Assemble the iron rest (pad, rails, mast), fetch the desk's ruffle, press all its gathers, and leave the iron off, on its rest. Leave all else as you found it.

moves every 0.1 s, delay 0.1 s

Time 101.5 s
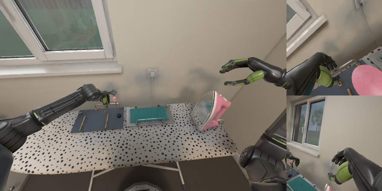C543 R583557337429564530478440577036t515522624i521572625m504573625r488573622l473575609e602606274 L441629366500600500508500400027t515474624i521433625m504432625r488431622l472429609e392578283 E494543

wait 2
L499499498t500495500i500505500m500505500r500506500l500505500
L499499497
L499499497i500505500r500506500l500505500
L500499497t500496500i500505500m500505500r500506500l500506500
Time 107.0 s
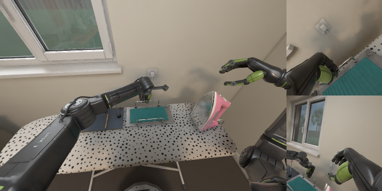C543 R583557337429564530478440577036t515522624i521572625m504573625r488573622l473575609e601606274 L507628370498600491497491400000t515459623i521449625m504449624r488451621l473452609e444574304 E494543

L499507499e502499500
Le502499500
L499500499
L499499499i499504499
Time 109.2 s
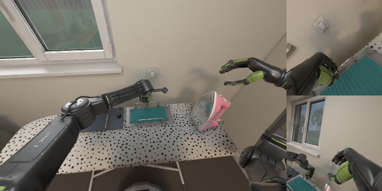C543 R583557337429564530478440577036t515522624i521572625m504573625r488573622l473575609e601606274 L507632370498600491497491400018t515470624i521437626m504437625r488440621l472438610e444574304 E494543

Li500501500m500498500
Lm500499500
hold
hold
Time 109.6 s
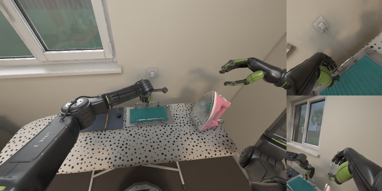C543 R583557337429564530478440577036t515522624i521572625m504573625r488573622l473575609e601606274 L507632370498600491497491400024t515472624i521433626m504434625r487433621l472431609e444574304 E494543

hold
L499489499
R497499499 L499478498
R488500498500499498500 L499465497
R477503498499497495500 L499456494
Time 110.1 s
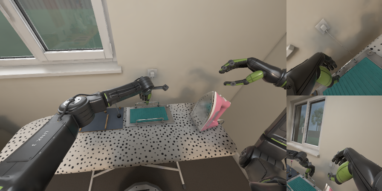C543 R581557337430565529477440577036t515522624i521572625m504573625r488573622l473575609e600606274 L507624369498600491497491400024t515473624i521433626m504434625r487433621l472431609e442570305 E494543

R463505499499496492500 L500450489e495475504
R452507499498495489500 L500450484e493473503
R446508499498494488500 L499452481500500499500
R444509499498493488500e492497513 L496454480
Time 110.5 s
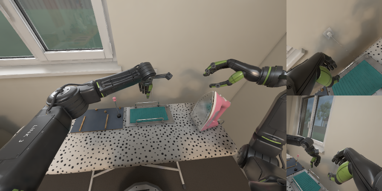C543 R565561337437574523465446576036t515522624i521572625m504573625r488573622l473575609e599606276 L507605365499600492497492400024t515473624i521433626m504434625r487433621l472431609e440562306 E494543

R444509499499493488500e489495517 L490461481500501497500
R444510499499494488500e488493520 L481467483501502495500t500506500i500495499m500494500r500495500l500494500
R443510499498494488500e486491523 L471475484501503493500r500494500
R444509499498494488500e483489525 L462482486502503491500i500495500
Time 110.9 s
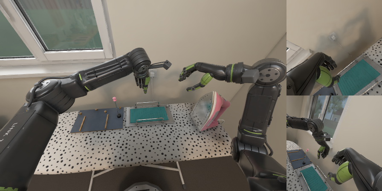C543 R539567338452586514446458573036t515522624i521572625m504573625r488573622l473575609e594603285 L500588357505600494494494400032t515476624i521430625m504430625r487429621l472427609e426555305 E494543

R444508499499494488500e478488527 L454490488502503489500
R443510499499494488500e473488528 L449495489503504488500
R444510499498494488500e468487528 L447497489503504487500
R444510499498493488500e464486527 L446496489503504487500
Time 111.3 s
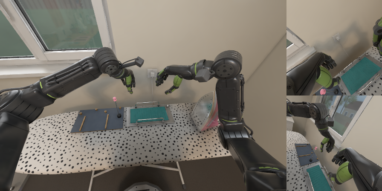C543 R516572338468594508433472569036t515522624i521572625m504573625r488573622l473575609e583597297 L480585352523597497488500401036t515478624i521427626m504428625r487427621l472425609e401561294 E494543

R445509499499493488500e461484525 L447497489503504487500
R445510498499494488500e458484522 L446497489503504487500
R445510498499494488500e458481520 L447497488504504487500
R445510499498494489500e465473519 L449497487505503488500
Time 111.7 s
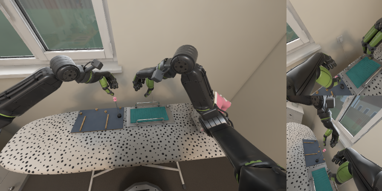C543 R493577338486599503423487562036t515522624i521572625m504573625r488573622l473575609e566589307 L458584348541591500483508402036t515478624i521427626m504428625r487427621l472425609e381567274 E494543

R447511502498494490500e474465518 L450499484507502489500
R451513506499495491500e477464515 L451498483508502491500
R460516516500497494500e475478508 L453499480509501492500
R468517524e474493502 L455500478510501492500
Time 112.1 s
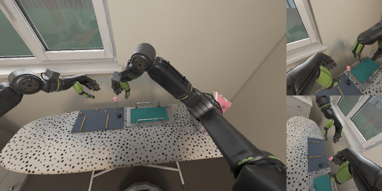C543 R474582340500600500418500557036t515522624i521572625m504573625r488573622l473575609e558578313 L440584343553585507482520404036t515478624i521427626m504428625r487427621l472425609e372567256 E494543

R478515523500499501500e480498500 L456500476511500494500
R486511517 L458500475512499495500
R494505509 L465499477512499496500
L472500480510499497500
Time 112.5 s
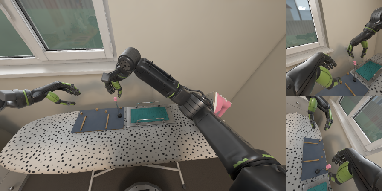C543 R465589350500600500417501556036t515522624i521572625m504573625r488573622l473575609e549576314 L419584332560576523486539409036t515478624i521427626m504428625r487427621l472425609e366556227 E494543

L474500482509499498500
L479500486507499498500e501490482
L486499491505499498500e501503488
Re499499500 L493499494503500499500e501511492
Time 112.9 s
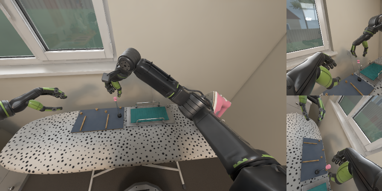C543 R465589350500600500417500556036t515522624i521572625m504573625r488573622l473575609e549575314 L410584328562572532489548413036t515478624i521427626m504428625r487427621l472425609e366549219 E494543

L494499494503500500500e500510494
Re499499500 L495499494e501510493
Re498499500 L495499494502500499500e501511494
L495498494503500499500e502508494
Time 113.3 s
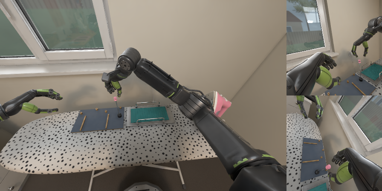C543 R465589350500600500417500556036t515522624i521572625m504573625r488573622l473575609e549576314 L407584325563570535490552415036t515478624i521427626m504428625r487427621l472425609e367555215 E494543

Re498500500 L494501494502500499500e501509494
L494500494502500499500e502509494
L494498495503500500500e502509495
L494499494503500500500e502509494
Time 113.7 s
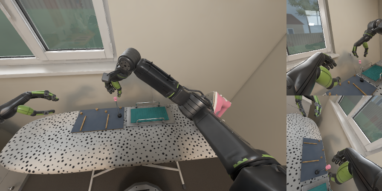C543 R465589350500600500417500556036t515522624i521572625m504573625r488573622l473575609e549576314 L404585324563568537490555417036t515478624i521427626m504428625r487427621l472425609e368558212 E494543

L492499492503499499500e503511492
L488500490504499498500e504514489
L488499491504499499500e504514490
L494499494e502508496
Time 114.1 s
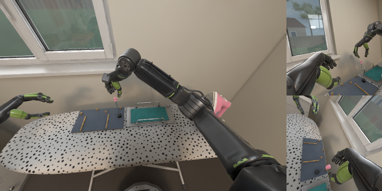C543 R465589350500600500417500556036t515522624i521572625m504573625r488573622l473575609e549576314 L399585321564565541492559420036t515478624i521427626m504428625r487427621l472425609e369563209 E494543

L500499498501500500500
hold
hold
hold
hold
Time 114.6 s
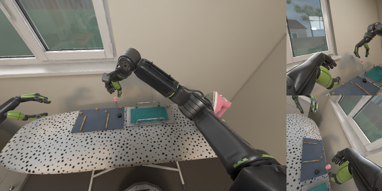C543 R465589350500600500417500556036t515522624i521572625m504573625r488573622l473575609e549576314 L398585320564564543493560420036t515478624i521427626m504428625r487427621l472425609e369565207 E494543

hold
hold
R502499499 L503498499
L504498499
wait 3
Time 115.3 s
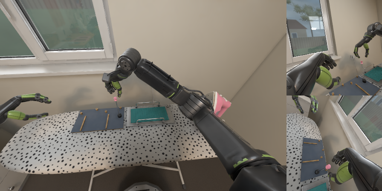C543 R465589350500600500417500556036t515522624i521572625m504573625r488573622l473575609e549576314 L399585320564564542493560420036t515478624i521427626m504428625r487427621l472425609e369565207 E494543

R499506500
R496514501
R496517501
R497516500
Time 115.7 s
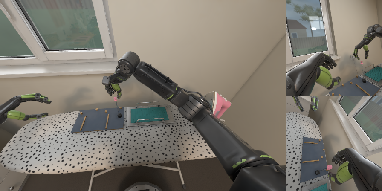C543 R464594351500600500417500556036t515522624i521572625m504573625r488573622l473575609e549578313 L399585320564564543493560420036t515478624i521427626m504428625r487427621l472425609e369565207 E494543

R499515499
R501513499
R501507499
R501502499
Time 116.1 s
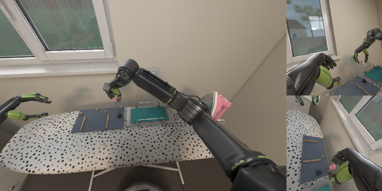C543 R463600351500600500417500556036t515522624i521572625m504573625r488573622l473575609e549581312 L399585320564564543493560420036t515478624i521427626m504428625r487427621l472425609e369565207 E494543

hold
hold
Rt500505500i500495500m500495500r500495500l500496500
hold
Rt500505500m500495500r500495500l500495500
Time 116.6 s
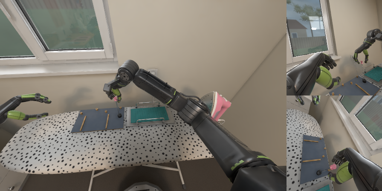C543 R463600351500600500417500556029t515525624i521569625m504569626r488569622l472572609e549581312 L399585320564564543493560420036t515478624i521427626m504428625r487427621l472425609e369565207 E494543

Rt500504500i500495500m500494500r500495500l500495500
Rt500504500i500495500m500495500r500495500l500495500
Rt500504500m500494500r500495500l500495500
Rt500504500i500495500m500494500r500494500l500495500
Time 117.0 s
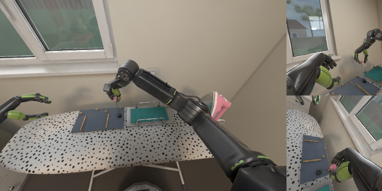C543 R463600351500600500417500556018t515530624i521563625m504563626r488564622l472566609e549581312 L399585320564564543493560420036t515478624i521427626m504428625r487427621l472425609e369565207 E494543

Rt500504500i500495500m500494500r500495500l500494500
Rt500504500i500495500m500494500r500494500l500494500
Rt500504500i500495500m500494500r500494500l500494500
Rt500504500i500495500m500494500r500494500l500494500
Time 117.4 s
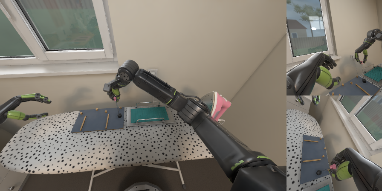C543 R463600351500600500417500556009t515534624i521558625m504557626r488558622l472560609e549581312 L399585320564564543493560420036t515478624i521427626m504428625r487427621l472425609e369565207 E494543

Rt500504500i500495500m500495500r500494500l500494500
Rt500501500i500497500m500498499r500495500l500494500
Rt500506498i500498499r500496500
Rt500509497i500497498m500499498
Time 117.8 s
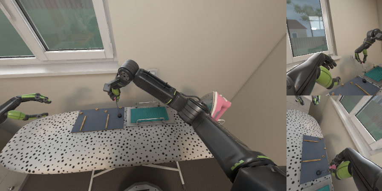C543 R463600351500600500417500556005t515534625i521555626m504553626r487550622l472552610e549581312 L399585320564564543493560420036t515478624i521427626m504428625r487427621l472425609e369565207 E494543

Rt500506498i500498499
Rt500506499i499496499m500497499r500498500l500498500
Rt501504499i499495499
hold
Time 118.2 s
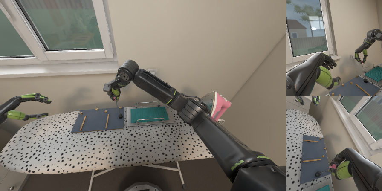C543 R463600351500600500417500556003t515536624i521556626m504553626r487548622l472550610e549581312 L399585320564564543493560420036t515478624i521427626m504428625r487427621l472425609e369565207 E494543

R501498499
R501492499
R501483499
R501471499
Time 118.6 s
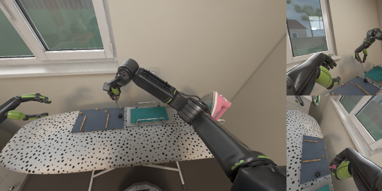C543 R463598351500600500417500556003t515536624i521555626m504553626r487548622l472550610e549581312 L399585320564564542493560420036t515478624i521427626m504428625r487427621l472425609e369565207 E494543

R503463499
R511463501
R521470504
R535481508
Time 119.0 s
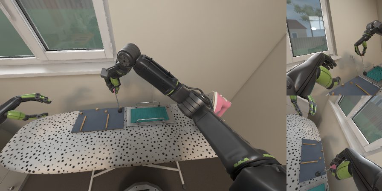C543 R466584351499600500417500556003t515536624i521555626m504553626r487548622l472550610e548573315 L399585320564564543493560420036t515478624i521427626m504428625r487427621l472425609e370565207 E494543

R546493510
R551499511t500506498
R552499511500500499500
R551499510
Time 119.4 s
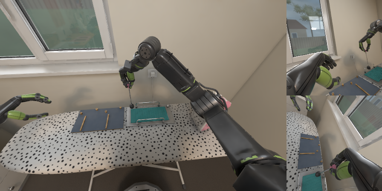C543 R485581356499600500417499556003t515536624i521555626m504553626r487548622l472550610e560573315 L399585320564564542493560420036t515478624i521427626m504428625r487427621l472425609e369565207 E494543

R551499511
R550499511
R551499511
R551499511
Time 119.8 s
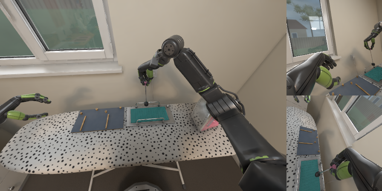C543 R506581361500600500417500556003t515536624i521555626m504553626r487548622l472550610e575575312 L399585320564564543493560420036t515478624i521427626m504428625r487427621l472425609e369565207 E494543

R551500511
R551499511
R551499511
R551499511
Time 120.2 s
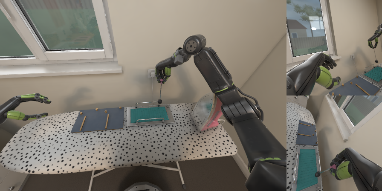C543 R528580366500600500417500556003t515536624i521555626m504553626r487548622l472550610e587575307 L398585320564564543493560420036t515478624i521427626m504428625r487427621l472425609e369565207 E494543

R549501510
R536508508
R521516505
R507518502
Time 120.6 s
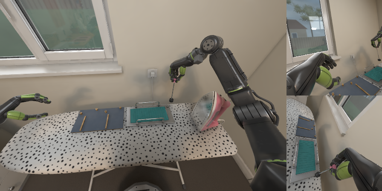C543 R545583370500600500417500556003t515536624i521555626m504553626r488548622l472550610e595575303 L398585320564564543493560420036t515478624i521427626m504428625r487427621l472425609e369565207 E494543

R498517499
R496510498
hold
hold
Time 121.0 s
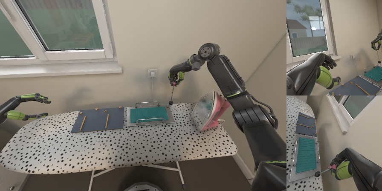C543 R545589370500600500417500556003t515536624i521555626m504553626r487548622l472550610e596578301 L398585320564564542493560420036t515478624i521427626m504428625r487427621l472425609e369565207 E494543

hold
hold
R499503499502500501500t501505499i500495498m500499500
R498508499504500502500e506506494
R498510498504500503500
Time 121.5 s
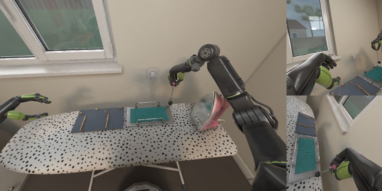C543 R545590370499600502417498556003t515536624i521555626m504553626r487548622l472550610e596579300 L398585320564564542493560420036t515478624i521427626m504428625r487427621l472425609e369565207 E494543

R498508498504500503500
R499504498
hold
hold
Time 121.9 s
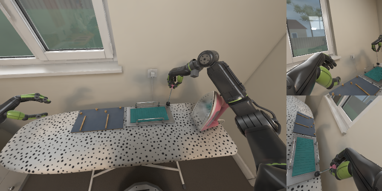C543 R544593370497600507417493556002t515536624i521554625m504553626r487548622l472550610e599582298 L398585320564564542493560420036t515478624i521427626m504428625r487427621l472425609e369565207 E494543

hold
hold
R501499499
hold
R501500500
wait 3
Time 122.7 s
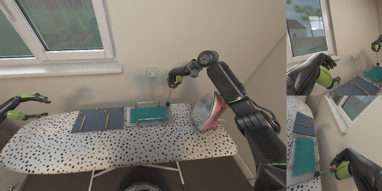C543 R544594370497600506417494556002t515536624i521554625m504553626r487548622l472550610e598582298 L398585320564564542493560420036t515478624i521427626m504428625r487427621l472425609e369565207 E494543

R502500501t502506499i499496499
R503501502
R503501501
R502501500
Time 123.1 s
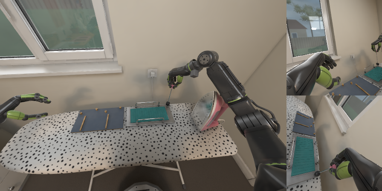C543 R544594371497600506417494556003t516536625i521555626m503553626r488548622l472550610e598582298 L398585320564564542493560420036t515478624i521427626m504428625r487427621l472425609e369565207 E494543

R501502499
R501504499
R501506499
R502508499t501506498i500495498m501498499
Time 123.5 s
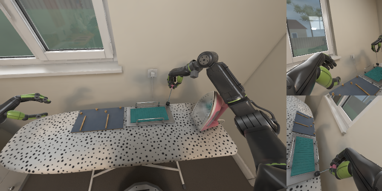C543 R544595371496600507417493556002t516537625i521555626m503552626r488548622l472550610e598582298 L398585320564564543493560421036t515478624i521427626m504428625r487427621l472425609e369565208 E494543

Rt501507498i500494498
hold
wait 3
R501504499
R501501499
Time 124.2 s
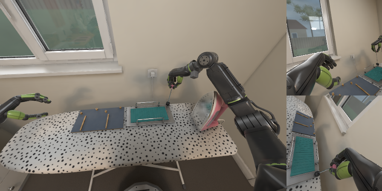C543 R544595371496600507417493556002t516537624i521555626m504552626r487548622l472550610e598582298 L398585321564564543493560421036t515478624i521427626m504428625r487427621l472425609e369565208 E494543

R501498500
R502496499
R501495498t500506498i499495498
R501496498t500505498i499496498m500498499
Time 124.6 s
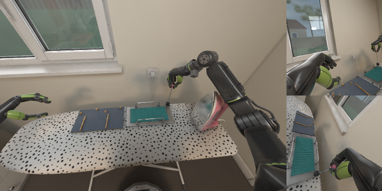C543 R544594371497600506417494556002t516536625i521555626m504553626r487548622l472550610e598582298 L398585320564564542493560420036t515478624i521427626m504428625r487427621l472425609e369564207 E494543

hold
hold
Rt500505499m500499500
hold
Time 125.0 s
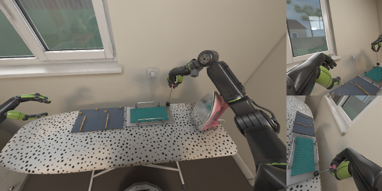C543 R544594371497600506417494556002t516536624i521555625m504552626r487548622l472550610e598582298 L398585320564564542493560420036t515478624i521427626m504428625r487427621l472425609e369565207 E494543

hold
R503499501
R504500503
R503501502
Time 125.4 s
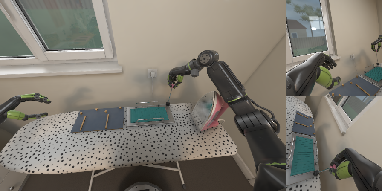C543 R545594372497600507417494556002t516536624i521555625m504553626r487548622l472550610e598581298 L398585320564564542493560420036t515478624i521427626m504428625r487427621l472425609e369565207 E494543

R502501500
R501502499
R501503499
R501505499
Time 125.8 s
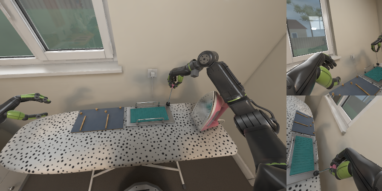C543 R545595372497600507417494556002t516536624i521555625m504553626r487548622l472550610e598582298 L398585320564564542493560420036t515478624i521427626m504428625r487427621l472425609e369565207 E494543

R501505499
hold
Rt500504499m500498499
hold
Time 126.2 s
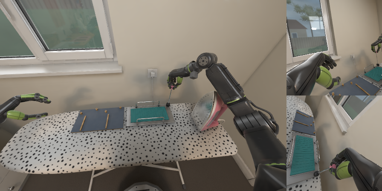C543 R545597372497600506417494556002t516537624i521556626m504552626r487548622l472550610e598583298 L398585320564564543493560420036t515478624i521427626m504428625r487427621l472425609e369565207 E494543

Rt500506498i500494498m500498498
hold
hold
R502499500500511501500t500508498i499492498m500497499
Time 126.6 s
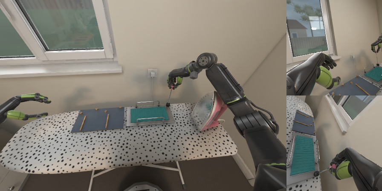C543 R545597372497600506417494556002t516537624i521556626m504552625r487548622l472550610e598583298 L398585321564564543493560420036t515478624i521427626m504428625r487427621l472425609e369565207 E494543

R502499500500523500500t500510497i499490497
R502499499501533500500t501511497
R502499500501537500500i499491497m501496498
R502499500500534500500
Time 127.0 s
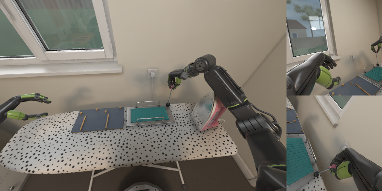C543 R545597372499600507448493585001t515537624i522555626m504552626r487548622l472550610e600584296 L398585321564564543493560420036t515478624i521427626m504428625r487427621l472425609e369565208 E494543

R502499501500528500500t501508497i499493497m500497498
R502499501501517500500t500503499i500498499m500499499
R502499500500507500500t500499500i500501500m500501500r500501500l500501500
Rt500497500i500504500m500504500r500504500l500504500
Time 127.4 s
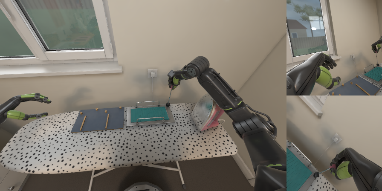C543 R545597372501600507473493596002t515537624i522556626m504552626r488548622l472550610e598585296 L399585321564564542493560420036t515478624i521427626m504428625r487427621l472425609e369565208 E494543

R503499500498499499500t500495500i500505500m500506500r500506500l500505500
R502501503486495496500t500487499i500513499m500513499r500519501l500520500
R500502505472492493500t500487499i500511500m500513500r500515500
R497501505470485491500t500491500i499507500r500510499
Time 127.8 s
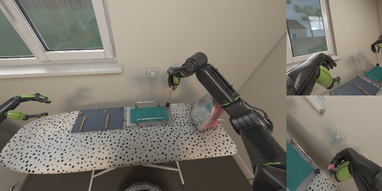C543 R545597373505600493470508595019t515528624i522564625m504561625r487560623l472562610e595583300 L398585321564564543493560420036t515478624i521427626m504428625r487427621l472425609e368565208 E494543

R497499500483468493500t500500501r500505499
R499498496495452498500
R502498495500447500500t500504500i500499500r500503500
R502499496501445500500
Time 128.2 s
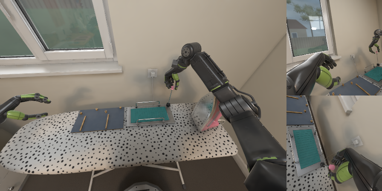C543 R545597372523595479429531563029t515524625i521568626m504568625r487568622l472571609e586574308 L399585320564564542493560420036t515478624i521427626m504428625r487427621l472425609e369565207 E494543

R501499497500445500500
R501500498500445500500
R501499498500445501500
R502499496500445500500e485481508
